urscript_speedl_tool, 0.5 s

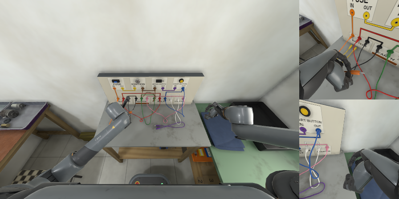R 353 532 344, -34 93 13, 57 10 82, 11, tips 18 27 107, 26 66 109, 6 44 75, -13 40 67. L -153 596 381, 48 86 18, 80 -34 -50, 0, tips 16 -37 107, 24 -52 109, 6 -44 67, -13 -42 59. Base. Head 0 49. Camera 699, 0 75 66, 100 0 0

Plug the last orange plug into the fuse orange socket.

speedl(in_tool([0.000, 0.000, 0.000, 0.00, 0.00, 0.00]), a=5) # right
rq_move(225) # right
set_thumb([0.000, 0.000, 0.000]) # right
set_index([0.000, 0.000, 0.000]) # right
set_middle([0.000, 0.000, 0.000]) # right
set_ring([0.000, 0.000, 0.000]) # right
speedl(in_tool([0.072, -0.106, -0.119, 0.15, 0.44, -1.11]), a=5) # left
rq_move(255) # left
set_thumb([0.000, 0.000, 0.000]) # left
set_index([0.000, 0.000, 0.000]) # left
set_middle([0.000, -0.001, 0.003]) # left
set_ring([0.000, 0.002, 0.003]) # left
set_base([0.000, 0.000, 0.000])
set_head([0.00, 0.00])
